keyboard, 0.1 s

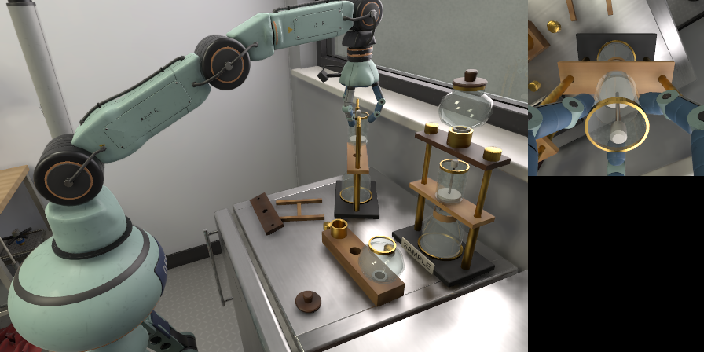R 216 325 862, 0 100 -1, 67 1 74, 46, tips 0 -30 146, 27 16 146, -27 16 146. Base. Camera 589, -5 48 88, 99 11 0

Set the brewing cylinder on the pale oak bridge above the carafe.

> x15
